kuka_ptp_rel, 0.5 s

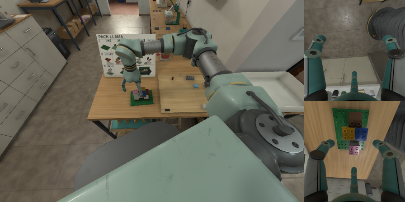R joints 89 30 -94 100 -124 103 86, 499 -123 966, 0 0 -100, -67 75 0, 107, tips 0 -63 151, 53 29 152, -54 30 152. L joints 17 110 1 121 -103 117 -100, 291 449 1166, 0 0 -100, 0 -100 0, 142, tips 0 82 147, 71 -41 147, -71 -41 147. Torso joints 413. Base. Head -27 56. Camera 88 -30 1436, 50 -25 -83, -45 -89 0

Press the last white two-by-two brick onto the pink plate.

R: PTP_REL {A1 0.37, A2 0.11, A3 0.08, A4 0.05, A5 0.23, A6 0.27, A7 -0.23}
R: GRIP(138.2)
R: SET_thumb({thumb_x 0.0, thumb_y 3.2, thumb_z -1.8})
R: SET_index({index_x -2.1, index_y 0.2, index_z -2.1})
R: SET_middle({middle_x 3.2, middle_y -1.3, middle_z -1.8})
